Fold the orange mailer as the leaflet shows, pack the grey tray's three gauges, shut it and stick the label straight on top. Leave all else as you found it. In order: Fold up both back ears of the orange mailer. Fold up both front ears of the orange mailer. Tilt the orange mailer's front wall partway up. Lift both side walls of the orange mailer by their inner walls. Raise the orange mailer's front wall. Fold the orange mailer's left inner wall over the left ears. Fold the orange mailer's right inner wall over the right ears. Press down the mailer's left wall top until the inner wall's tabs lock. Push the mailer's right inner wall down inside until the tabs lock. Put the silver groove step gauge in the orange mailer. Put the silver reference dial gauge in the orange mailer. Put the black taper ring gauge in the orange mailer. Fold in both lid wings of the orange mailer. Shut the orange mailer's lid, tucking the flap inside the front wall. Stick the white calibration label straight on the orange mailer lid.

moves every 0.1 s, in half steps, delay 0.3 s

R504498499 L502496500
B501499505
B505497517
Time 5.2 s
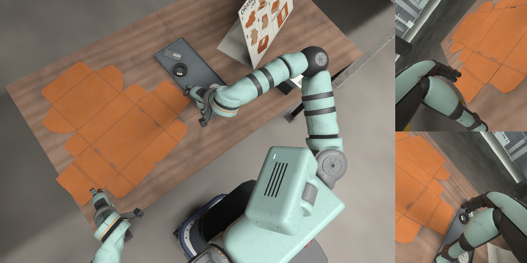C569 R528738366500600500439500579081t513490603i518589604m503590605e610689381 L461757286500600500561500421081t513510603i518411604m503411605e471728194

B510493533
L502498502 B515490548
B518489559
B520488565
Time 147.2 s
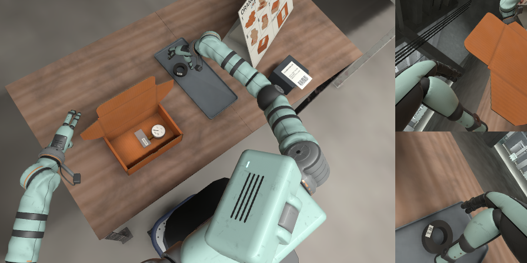C569 R517776430500600500411500545081t513490603i518589604m504589605e591729370 L436732337501584555479554418081t512510603i518411604m504411606e428710221

R502548498t500502500i500498500m500499500
R504526497t500498499
hold
hold
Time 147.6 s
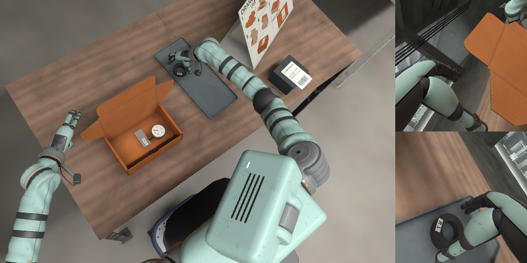C569 R517787430500600500411500545079t513495605i518587605m504587606e587731368 L436732337501584555479554418081t512510603i518411604m504411606e428710221

Rt500499500i500503499
hold
hold
hold
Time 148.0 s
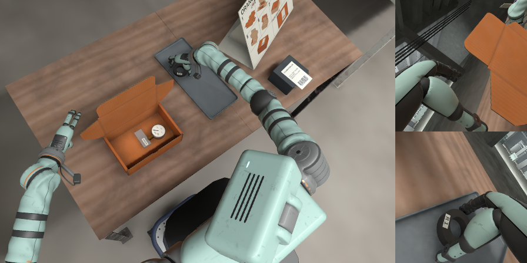C569 R517791430500600500411500545078t513493604i518582606m504586605e586732367 L436732337501584555479554418081t512510603i518411604m504411606e428710221

R502494500
hold
hold
hold
Rt500506500i500500499m500494500
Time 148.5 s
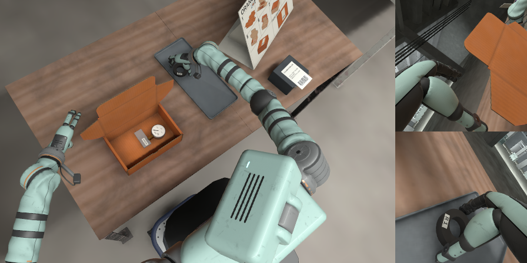C569 R518790430500600500411500545078t513493604i518582606m504586605e586732367 L436732337501584555479554418081t512510603i518411604m504411606e428710221

Rt500512500i500494499m500488500
Rt500512500i500494499m500488500
Rt500511500m500488500
Rt500501500i500494499m500495500
Rt500504500i500501500m500499500
Rt500515499i500495500m500497499
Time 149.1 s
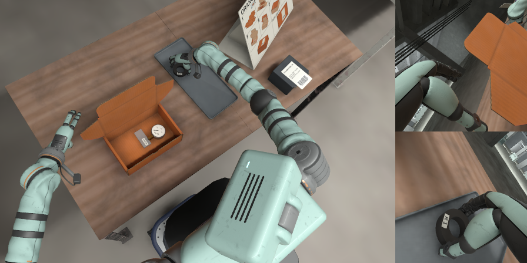C569 R518790430500600500411500545061t513503605i517576606m504576605e586732367 L436732337501584555479554418081t512510603i518411604m504411606e428710221

Rt501525497i500490500m500494499
Rt501526497i500486500m500491499
Rt501525496i499484499m500488499
Ri499483499
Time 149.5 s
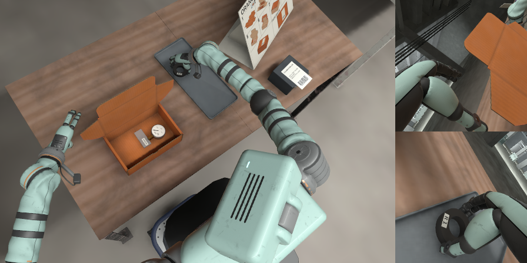C569 R518790430500600500411500545056t513506605i518575606m504574605e586732367 L436732337501584555479554418081t512510603i518411604m504411606e428710221

hold
Rt502525496
hold
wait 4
R502480498
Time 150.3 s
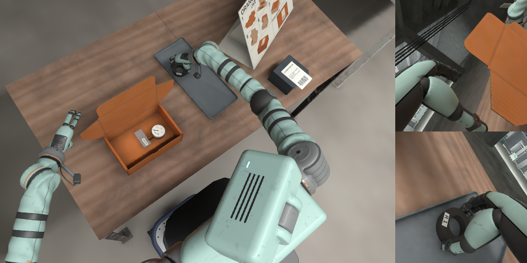C569 R518790430500600500411500545053t513508605i518574606m503573605e586732367 L436732337501584555479554418081t512510603i518411604m504411606e428710221

R502450498
R506430485500502500500
R513432464t500526495m501489498
R522444438
R530456415500502500500
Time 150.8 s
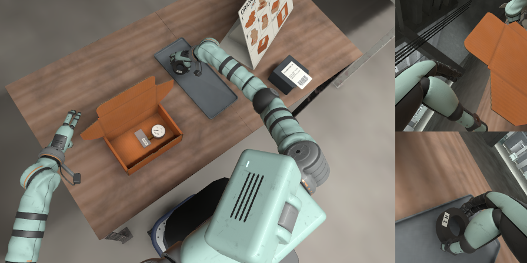C569 R517784430500600500411500545053t513508605i518574606m503573605e588731368 L435732337501584555479554418081t512510603i518411604m504411606e428710221

R534462400
R534466396498502500500
R534468398498502500500
R534470398498502500500
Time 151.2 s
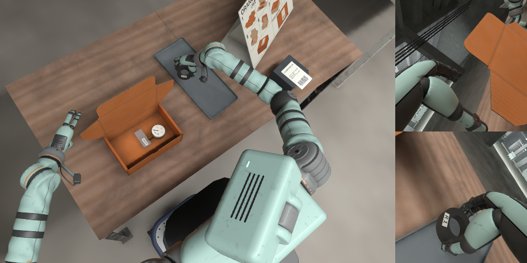C569 R523773416500600501412500547053t512508605i518574606m503573605e604733367 L436732337501584555479554418081t512510603i518411604m504411606e428710221

R526478399498502500500
R515488403498504500500
R487494411
R449496422498502498500e449534495
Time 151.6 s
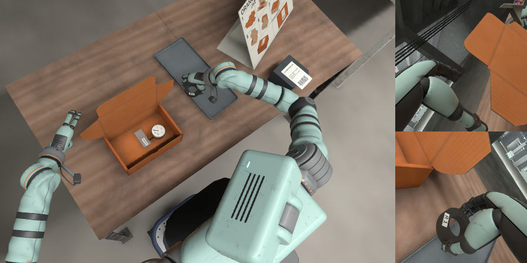C569 R530767394500600501412499548053t512508605i518574606m503573605e619733363 L436732337501584555479554418081t512510603i518411604m504411606e428710221

R420496432
R410496436500502500500
R410494436500504500500
R412494436
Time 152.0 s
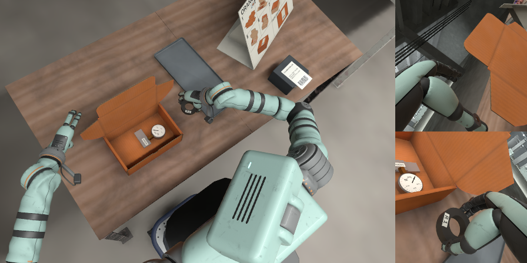C569 R523767376500600500414500550053t512508605i518574606m503573605e618738360 L436732337501584555479554418081t512510603i518411604m504411606e428710222

R414494435500502502500
R414494435500502502500
R412494438500502502500
R412494438500504502500
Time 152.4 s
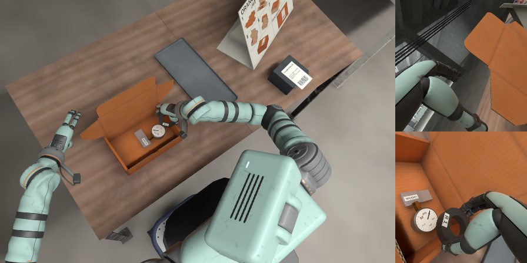C569 R503767362501600500415501552053t512508605i518574606m503573605e597744359 L435732337501584555479554418081t512510603i518411604m504411606e428710222

R414496437
R414498437e412478474
R432516449498502502500e434472487
R464550475e472492490
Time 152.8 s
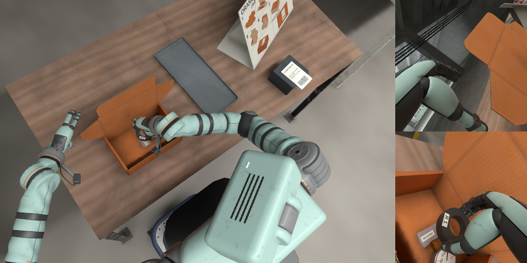C569 R484767348501600500416500554053t512508605i518574606m503573605e575745353 L435732337501584555479554418081t512510603i518411604m504411606e428710222

R489578491e500510488
R502590500t502525496i498484499m502489498e510518488
R506578501e511514490
R506554501
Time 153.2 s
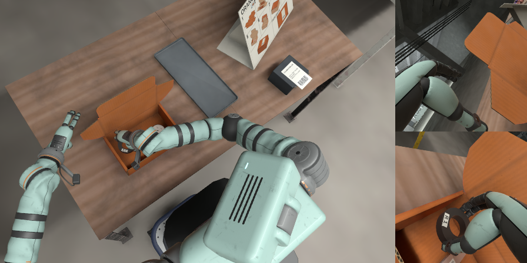C569 R471774339501600500417500555053t512508605i518574606m503573605e561742348 L435732337501584555479554418081t512510603i518411604m504411606e428710222

R504528501
R504508501500500500500
R504498501
hold
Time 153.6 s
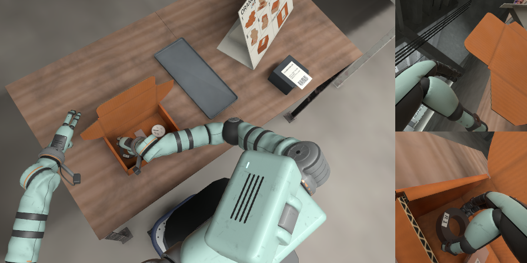C569 R471790339500600500417500555054t513508605i517574606m504573605e563745346 L435732337501584555479554418081t512510603i518411604m504411606e428710222

hold
hold
hold
hold
R504496501
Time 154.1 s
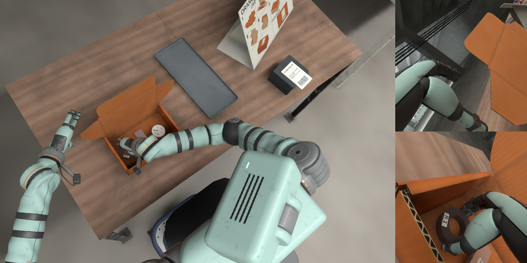C569 R471790339500600500417500555054t513508605i517574606m504573605e563745345 L435732337501584555479554418081t512510603i518411604m504411606e428710222

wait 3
R502502500 L536498525502496498500
R502506500 L564500550506490497500
R504510499 L564500550512488496500
R504512499 L550498539517488494500
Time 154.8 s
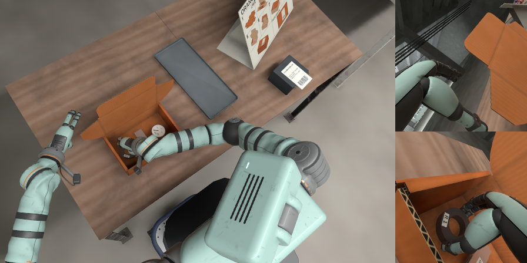C569 R471790340500600500417500555054t513508605i517574606m504573605e564745346 L435732337501584555479554418081t512510603i518411604m504411606e428710222

R502510500 L536496527525490490500
L525496519529492490500
L520496515529492490500
R504510499 L520496515527494490500i499500500
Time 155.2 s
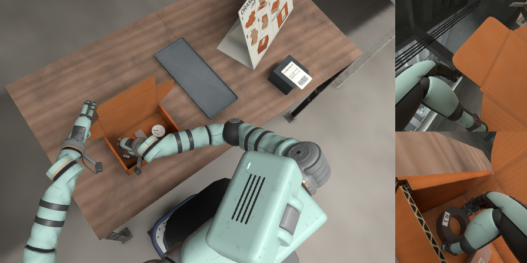C569 R471791340500600500417500555053t513508605i517574606m504573605e563746345 L448732347500579561488561421081t512510603i518411604m504411606e432723231

L518498514519508491500
L513498508509526495500
L509496505504534497500
L505498503503534495500
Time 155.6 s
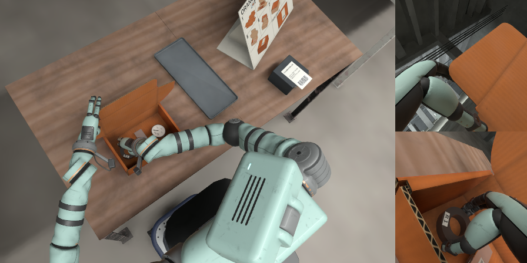C569 R471791340500600500417500555053t513507605i516574606m504573605e563746345 L452731351502565576497576435081t512510603i518411604m504411606e443740233

L498498502503530495500i501500500
L494496501502530498500
L500494502502534498500
L502496502501534496500
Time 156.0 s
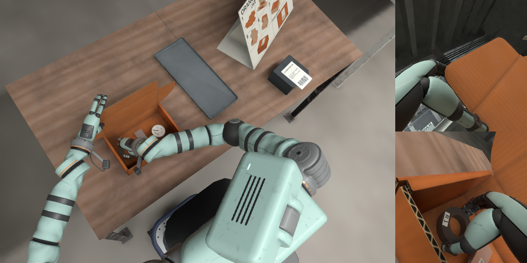C569 R471791340500600500417500555053t512507605i516574606m504573605e563746345 L456731353522560577487580442081t513511603i517411604m504411606e430718235

L505496503501534496500t497499500
L506496503504534499500t497498500
L510498501509532507500
L509498495514528512500t496497501i501499500
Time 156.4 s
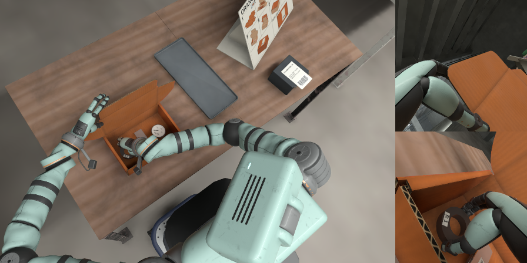C569 R471791340499600500417500555053t513507605i516574606m504573605e563746345 L456731353541557571476582448081t515512603i518411604m504411606e426697244

L509498493514528516500
L511500494513528518500t494497501i501499500
L510500497509526521500t493497500
L510500499507526523500t491498500
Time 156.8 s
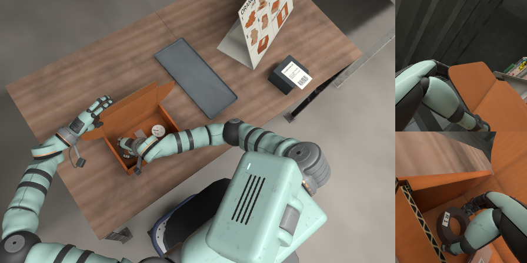C569 R471791340500600500417500555053t513507605i516574606m504573605e563746345 L457730352555555563462583459081t516512603i518411604m504411606e427695252

L510502501504524528500
L510502503500522530500t489499499
Rt502526496i501484499m500490499 L509504505496520531500t487500498
L509504505494518531500t486501498
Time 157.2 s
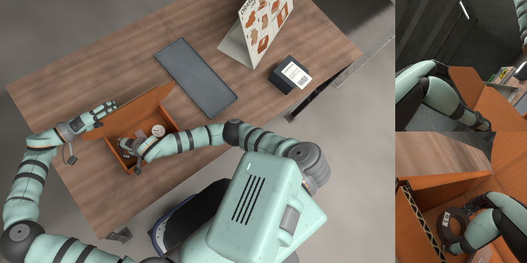C569 R471791340500600500417500555053t513507605i516574606m504573605e563746345 L459731350559560554444578473081t518510604i517410604m504411606e429693258

L509506507492516531500i503501501e515464536
L507506509491514534500t487503497i504502501
L506508511489508536500
L504510512489500536500t489504496
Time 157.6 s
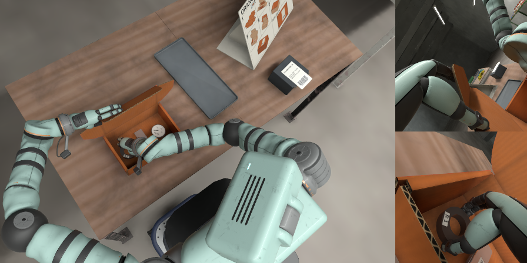C569 R471791340500600500417500555053t513507605i517574606m504573605e563746345 L460733350552574544426564480081t516507604i516410604m504411606e431688264

L502512514491494534500t491505496i503503501
L498512514491492534500
L494512517490488532500t495506497
L494510517490484530500t498505498
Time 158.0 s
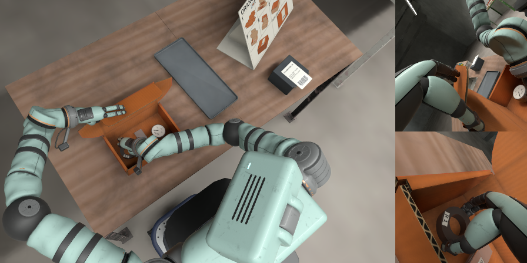C569 R471791340499600500417500555053t513508605i518574606m504573605e563746345 L460735351535587534412543479081t510506603i518410604m504411606e434679269

L493500507488490530500t501503499
L491490495484498531500t503500501
L488486490484504529500t505499503i499502501m500502500
L486488490486506526500t505499503i498502501m500504500
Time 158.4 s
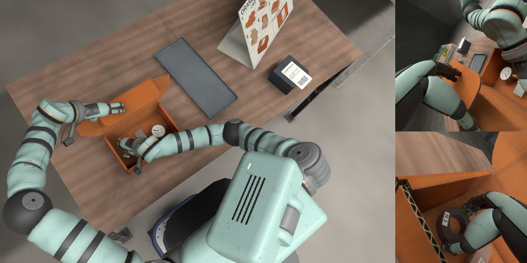C569 R471791340500600500417500555053t513508605i518574606m504573605e563746345 L458738354511595529408521468081t505511601i520411604m504410606e437671271

L483494494490516514500
L482500499494526499500t504500501m500507501
L480504501495532493500i499501500
L480504501495534493500m500507501
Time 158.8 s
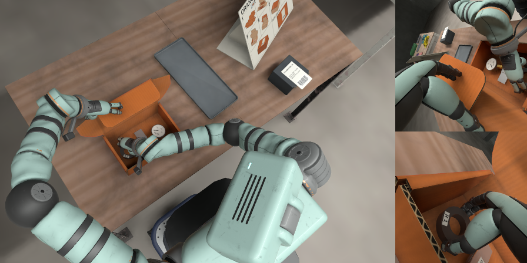C569 R471791340499600500417500555053t513508605i518574606m504573605e563746345 L455736352492598519405498468081t509511603i519411604m503406604e442661274

L482506503495532493500
L484506502495528493500m500506502
L490510497496514484500i500497499m501505502
L497512494496496474500
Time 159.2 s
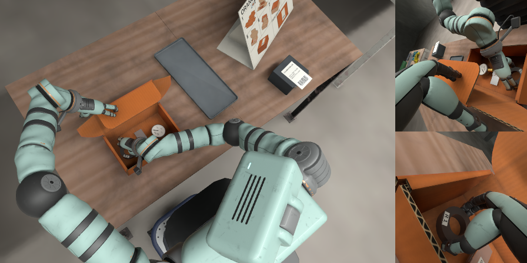C569 R471791340500600500417500555053t513508604i518574606m504573605e563746345 L450736352499599516401500490081t513511603i518414605m503409604e444668280

L499514494498488470500i500496498
L501516494498486470500i500496499
L501516494498486470500
L501516494496486472500i500496499
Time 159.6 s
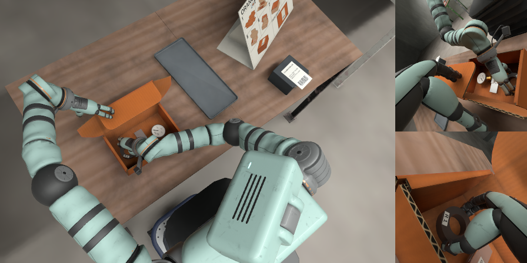C569 R471791340499600500417500555053t513508605i518574606m504573605e563746345 L449737352513598512401513500081t513511603i517413605m503410605e446677285

L501510496498492484500i500499500
L502506498i500501500
Lm499506501
hold
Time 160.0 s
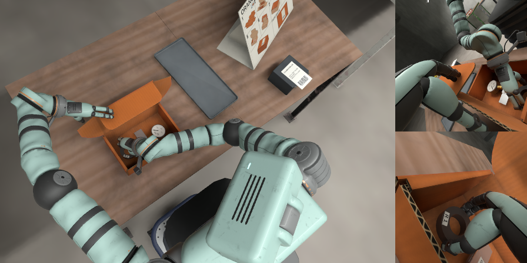C569 R471791340500600500417500555053t513508604i518574606m504573605e563746345 L449740350533594513407534489081t513511603i517410604m504410605e444686284

hold
hold
hold
hold
Lm499507501
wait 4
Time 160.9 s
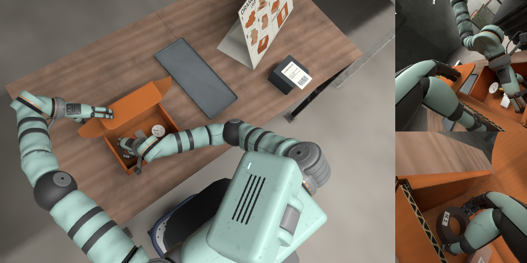C569 R471791340500600500417500555053t513508604i518574606m504573605e563746345 L449740350535593513408536489081t513511603i517411604m503410605e444687284

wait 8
Lm500507502
hold
hold
hold
hold
hold
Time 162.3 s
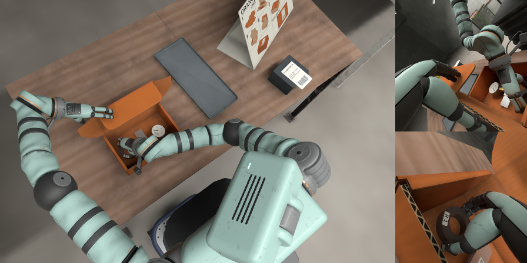C569 R471791340500600500417500555053t513508604i518574606m504573605e563746345 L449740350535593513408536489081t513511603i517411604m503410605e444687284

hold
hold
hold
hold
Lm501507501
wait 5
Lm499507500
hold
hold
Lm500507501
hold
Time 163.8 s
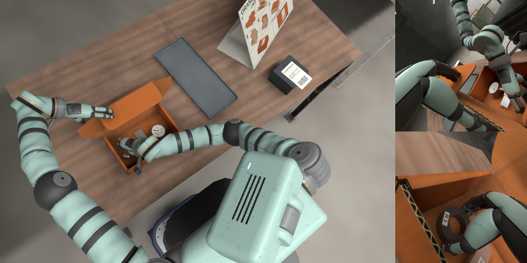C569 R471791340500600500417500555053t513508604i518574606m504573605e563746345 L449740350535593513407536489081t513511603i517411604m504410605e444687284

hold
Lm500507502
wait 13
Lm501506502
hold
hold
hold
Lm499507501
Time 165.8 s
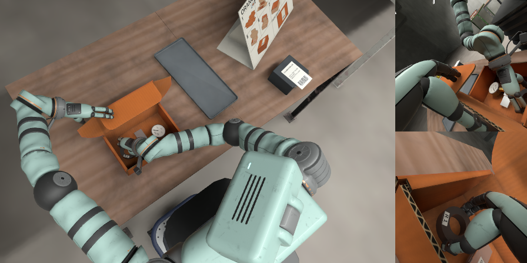C569 R471791340500600500417500555053t513508604i518574606m504573605e563746345 L449740350535593513407536489081t513511603i517411604m504410605e444687284

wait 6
Lm499507500
hold
hold
hold
hold
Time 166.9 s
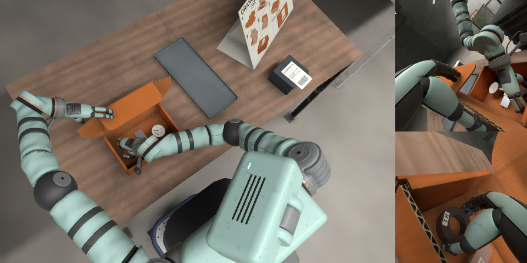C569 R471791340500600500417500555053t513508604i518574606m504573605e563746345 L449740350535593513407536489081t513511603i517411604m503410605e444687284

hold
hold
Lm501506501
Lm501506502
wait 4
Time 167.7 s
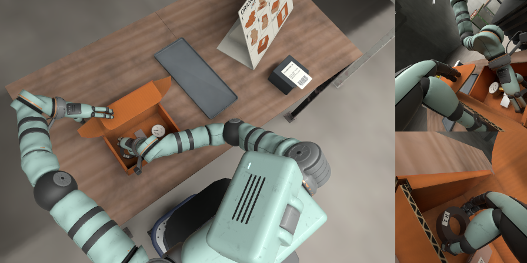C569 R471791340500600500417500555053t513508604i518574606m504573605e563746345 L449740350535593513407536489081t513511603i517411604m504410605e444687284

hold
hold
hold
hold
hold
hold
Lm499507501
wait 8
Ri498484499m501490499 Lm500506501
hold
hold
hold
Lm501506501
hold
hold
hold
hold
hold
hold
hold
Lm499507501
hold
hold
hold
hold
hold
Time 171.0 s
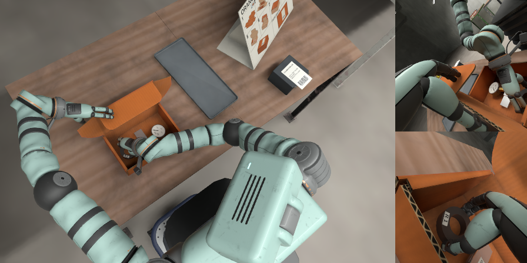C569 R471791340500600500417500555053t513508604i517574606m504573605e563746345 L449740350535593513407536489081t513511603i517411604m503410605e444687284

hold
Lm500507502
hold
Rt500525496
hold
Lm500506501
hold
Rt500521497i500487499m501492499
R504506499t500508500i500495500m500497500
R504502499t500499500i500501500m500501500
R502498500m500501500 Lm501506501
Rt500499500i500502500m500502500
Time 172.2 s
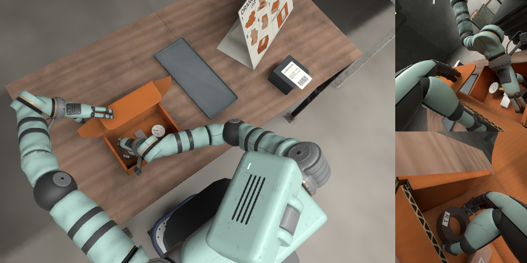C569 R471791340500600500417500555053t513508604i517574605m504573605e563746345 L449740350535593513408536489081t513511603i517411604m503410606e444687284

R502496500t500499500i500502500m500503500
R502492498t500495500i500505500m500506500
R504480499502500502500t500488499i500510499m500510500
R506466499505496503500t500485499i500511499m500513500 Lm499507500
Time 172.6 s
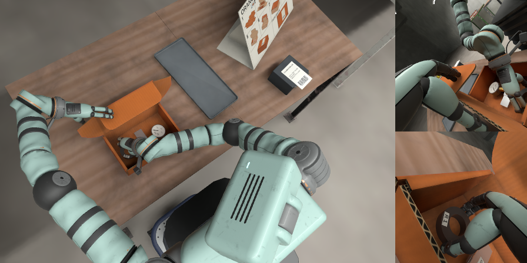C569 R471791340500600500417500555058t513505604i517576605m504575605e563746345 L449740350535593513408536489081t513511603i517411604m504410605e444687284

R514444498512490510500
R520426499519484518500i500504499e531490532
R526422500521480519500e538486539 Lm500507501
R531424504521478519500e544484542
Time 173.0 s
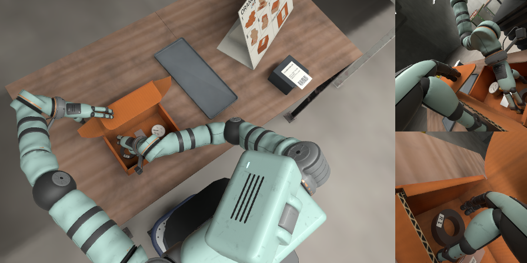C569 R472786340498600503415497553081t512493604i517587605m503586605e564746346 L449740350535593513408536489081t513511603i517411604m504410605e444687284

R550440523516474516500e566474555
R573460546509470509500e597460569
R587474558505468505500e615444571 Lm500507502
R592478564503468504500
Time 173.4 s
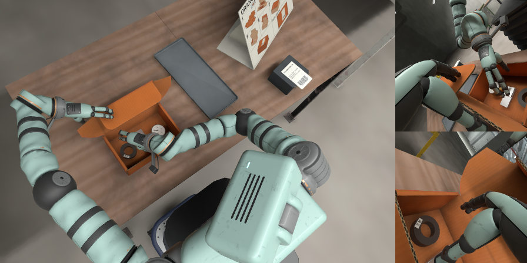C569 R477769341482597516410477538081t512489603i517587605m503590605e572743354 L449740350535593513408536489081t513511603i517411604m503411605e444687284

R594478566500466502500
R594478564500466502500
R588472562502466502500
R577464560500468502500 Lm500506501
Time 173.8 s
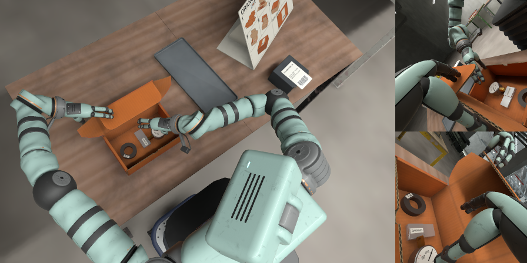C569 R496764354474595515405472514081t513489603i517586605m504590605e596732368 L449740350535593513408536489081t513511603i517411604m503411605e444687284

R556448551498472500500 Lm500505501
R534436542498478498500
R522428539497480496500
R512418539495482495500 Lm500504501
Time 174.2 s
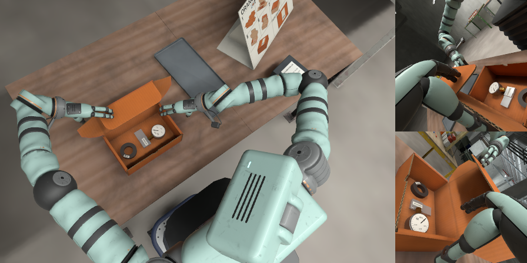C569 R513757366469595509405470490081t513489603i517586605m504590605e618709374 L449740350535593513408536489081t513511603i517411604m504412605e444687284

R505412536495482495500
R489422534492478497500
R467438537486476500500
R437466539480478503500 Lm499504501
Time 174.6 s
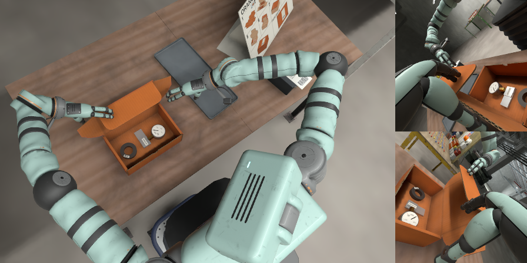C569 R518741375471596503407473477081t513489603i517586605m504590605e621685376 L449740350535593513408536489081t513511603i517411604m504411605e444687284

R409492539477480505500
R394504539475482508500e364582511
R394510537473482508500e351586491
R426528522478488505500e378570481 Lm499504501
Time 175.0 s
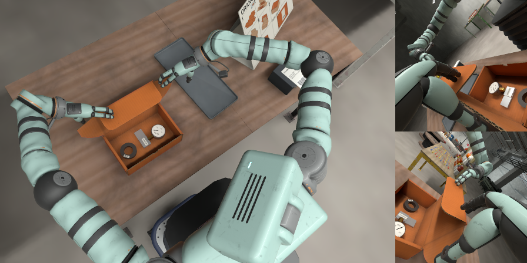C569 R508731383472595487412469464081t513489603i517586605m504590605e612689378 L450740350535593513407536489081t513511603i517411604m504411605e444687284

R464546503490494503500e430554479
R491556491e471554482
R506560487500500500500e489556481 L506500497500498500500
R509542491e496540486
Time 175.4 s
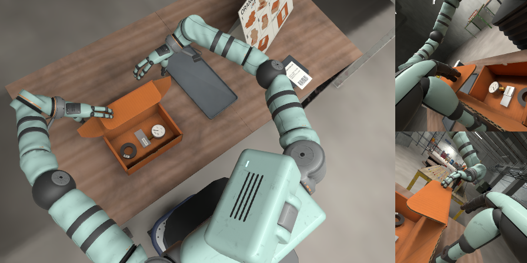C569 R489735389470589467419458460081t513489603i517586605m504590605e584705378 L449740351535593513408536489081t513511603i517411604m503410605e444687284

Lm500504501
R500502498
hold
hold
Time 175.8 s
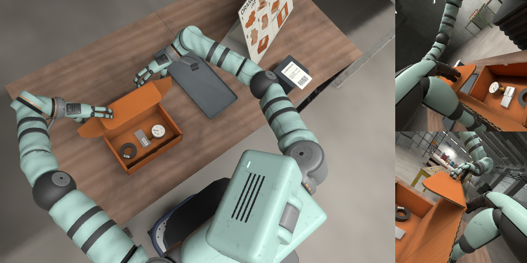C569 R489746387470589466419457460081t512489603i517586605m504590605e581715375 L449740350535593513408536488081t513511603i517411604m503411605e443687284

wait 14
Lm499505500
hold
hold
hold
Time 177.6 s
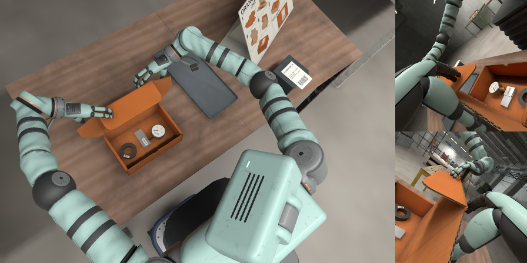C569 R489746387470589466419457460081t512489603i517586605m504590605e581716375 L449740350535593513408537488081t513511603i517411604m504410605e443687284

Lm499505501
hold
Lm499505502
hold
Rt501501500 Lm500505502
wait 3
Rt500499500
hold
